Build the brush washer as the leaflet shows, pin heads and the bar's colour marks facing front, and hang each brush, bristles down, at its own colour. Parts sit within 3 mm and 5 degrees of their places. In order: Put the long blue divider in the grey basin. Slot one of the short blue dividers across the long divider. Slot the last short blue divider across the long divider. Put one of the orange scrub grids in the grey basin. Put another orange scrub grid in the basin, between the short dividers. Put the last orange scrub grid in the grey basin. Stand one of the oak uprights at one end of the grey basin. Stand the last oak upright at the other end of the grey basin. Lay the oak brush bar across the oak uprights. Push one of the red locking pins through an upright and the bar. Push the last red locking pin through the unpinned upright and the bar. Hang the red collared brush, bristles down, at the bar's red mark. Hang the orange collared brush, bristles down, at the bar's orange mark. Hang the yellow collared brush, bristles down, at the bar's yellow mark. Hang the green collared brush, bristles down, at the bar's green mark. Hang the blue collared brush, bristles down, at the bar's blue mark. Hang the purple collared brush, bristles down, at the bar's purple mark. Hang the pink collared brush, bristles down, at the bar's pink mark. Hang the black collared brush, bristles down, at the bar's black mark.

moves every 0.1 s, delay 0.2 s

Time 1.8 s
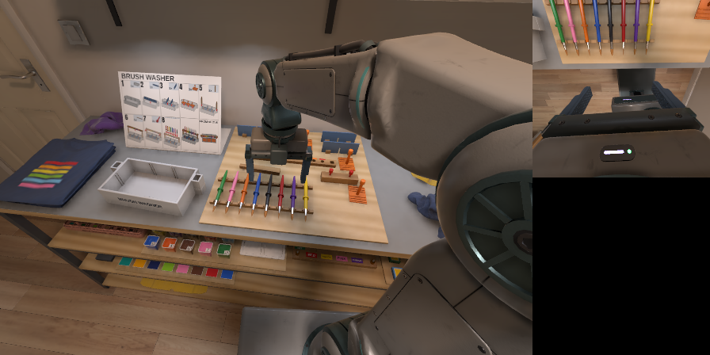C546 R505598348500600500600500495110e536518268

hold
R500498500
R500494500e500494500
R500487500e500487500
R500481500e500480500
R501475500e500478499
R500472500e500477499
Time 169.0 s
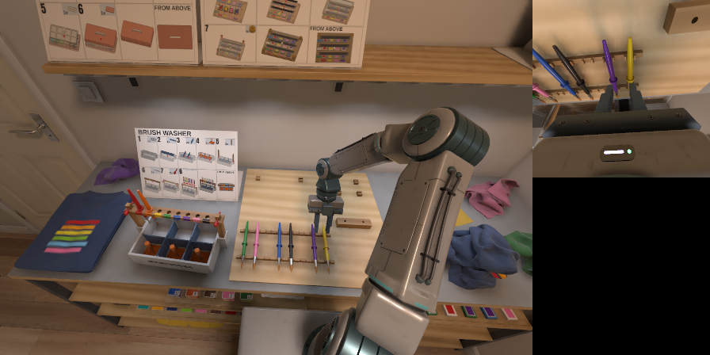C546 R547679361496590456600501493029e577562335

hold
hold
hold
R499509497e503507503
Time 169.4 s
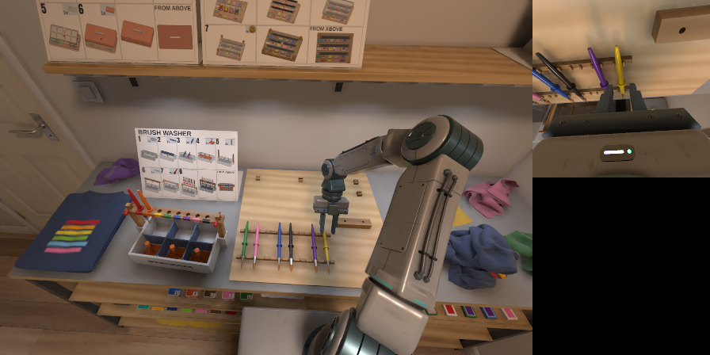C546 R553682362496587451600501494029e579566337

R499519495e504513506
R499524494e503516508
R499521495
R499518495
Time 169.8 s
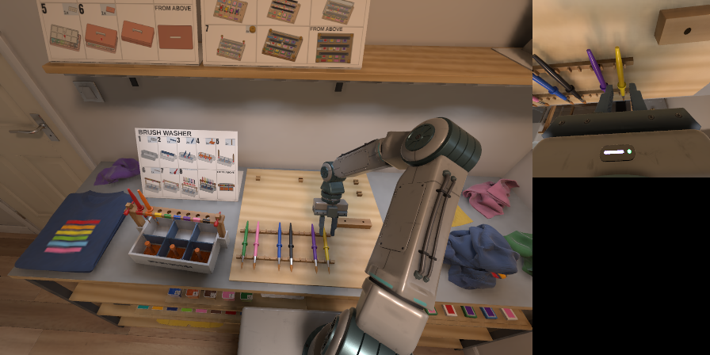C546 R553685361496587451600501494029e580568338

R500515496
R500509498
hold
hold
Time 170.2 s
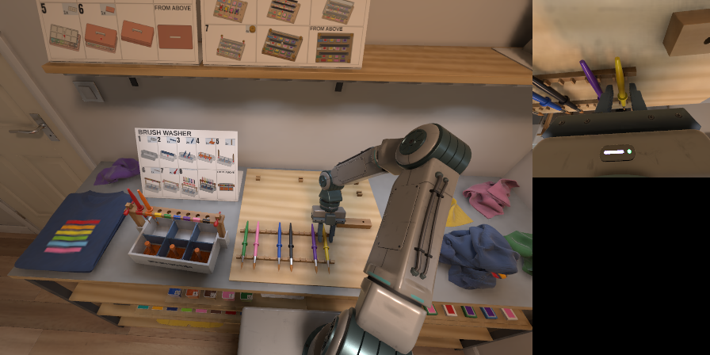C546 R552693359496587451600501494029e580573340

R500500500500500499471
hold
hold
hold
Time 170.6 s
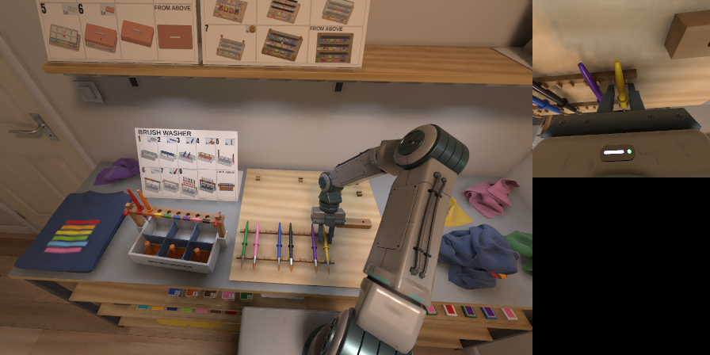C546 R552694359497587451600500494011e580573340

hold
hold
R498486499
R493472498502500500500
R478465495508501499500
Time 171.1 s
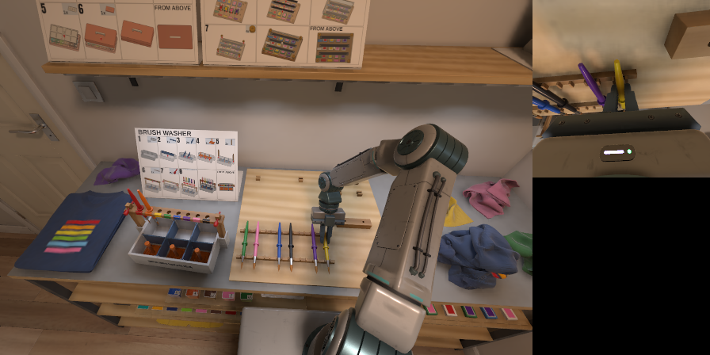C546 R552694359497587451600500494011e579573340

R464469492513501499500e481458480
R454473490516500498500e473458480
R451476490516500498500
R450478490517501498500
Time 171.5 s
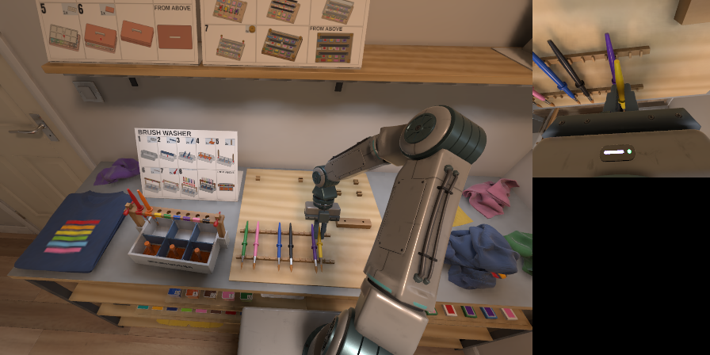C546 R542681357498592462600499493011e575560334

R450478490517501498500
R450478490517501498500
R450477491517500499500
R450477493517500499500
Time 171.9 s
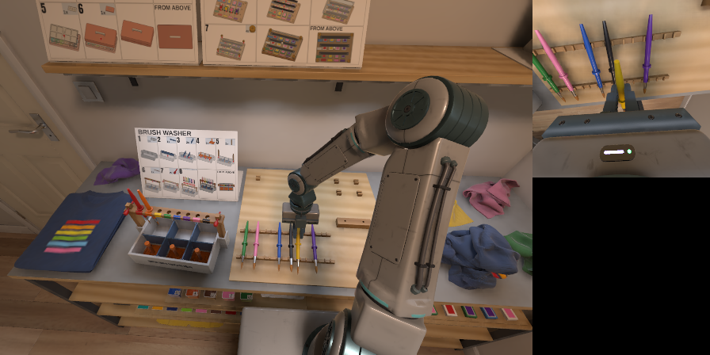C546 R522672352501599484600497492011e559544326

R449477494517501499500
R449478495517501498500e454481469
R448478496517501498500
R448477499517500498500
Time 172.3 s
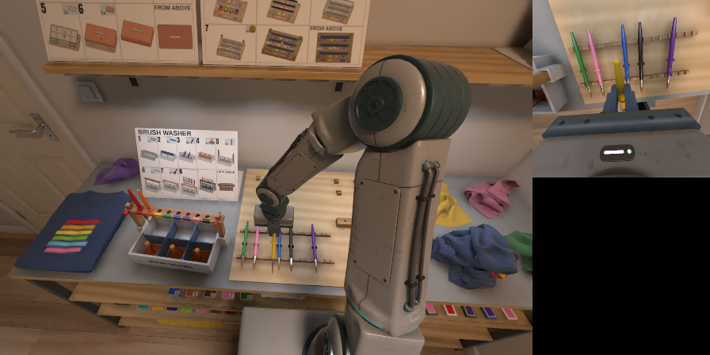C546 R502663349503600508599498490011e539532314

R448477500516500499500
R448477501516501499500
R448477502516501499500
R447477504516501499500
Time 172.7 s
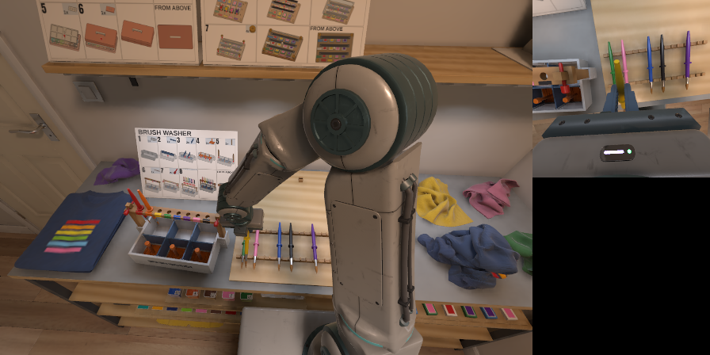C546 R481654349506595530599497489011e523527303

R447477505516500499500
R448478506516500499500e472509501
R447478506516500499500e471512503
R447478507516501499500
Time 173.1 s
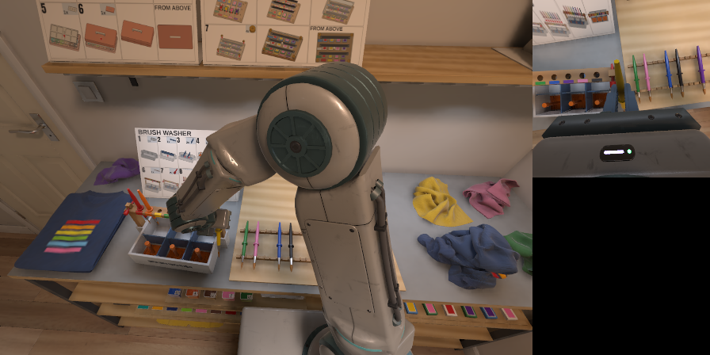C546 R460645350508586550599498488011e512528299

R447478507515501499500
R447477507515500498500
R447478507515500498500
R447478508516500499500
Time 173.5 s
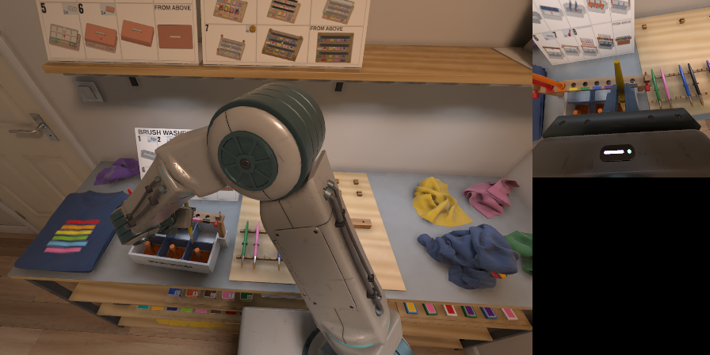C546 R439636352510574567599499486011e500533300

R448478511516500499500
R453478519514499499500
R461481527512500499500
R477488530508500500500
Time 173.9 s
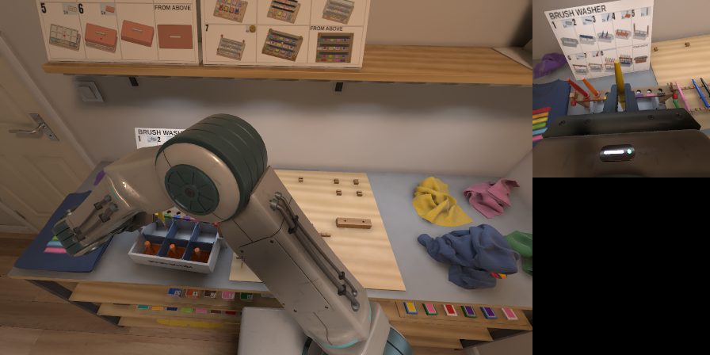C546 R418627356512558580599500486011e485542300

R492495527
R500498517502499500500
hold
hold
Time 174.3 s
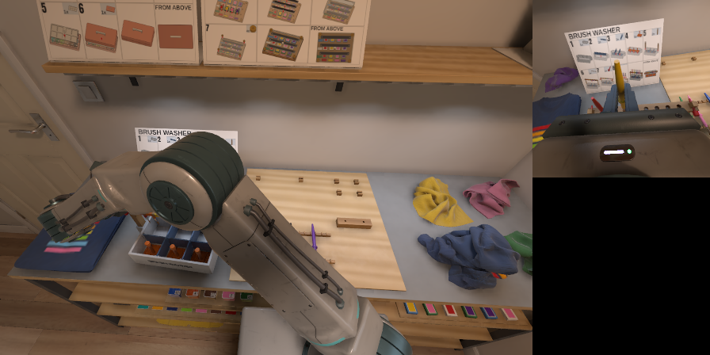C546 R410623367512551585599501486011e478549301

hold
hold
hold
R501508501499500501500
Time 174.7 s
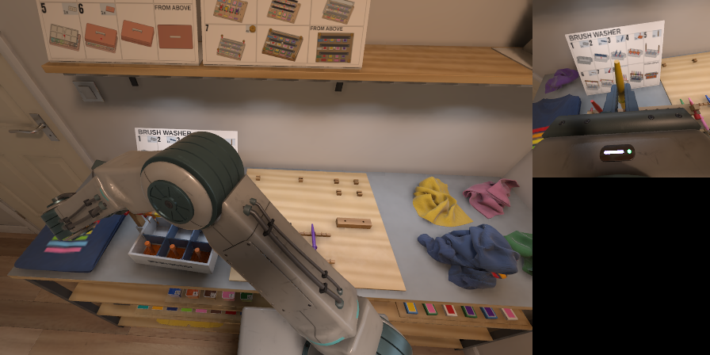C546 R410623367512550586599501486011e478550302

R501517501
R501525501
R500528500
R500530499e491515508
